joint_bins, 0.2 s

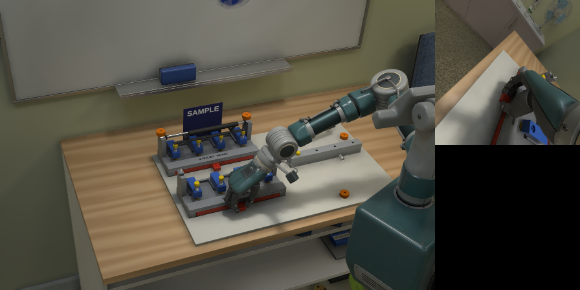R joints 100 38 -118 105 89 -29 -7, 522 -11 31, 10 -4 -99, 32 95 0, 17, tips 15 30 124, 24 63 125, 6 62 125, -10 43 56, -22 41 51. Torso joints 568. Camera -320 953 1197, 56 -57 -60, -69 -72 4

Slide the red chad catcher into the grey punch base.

128 128 128 127 128 128 127 7 128 128 128 128 128 128 128 128 128 128 128 128 128 128 128 128
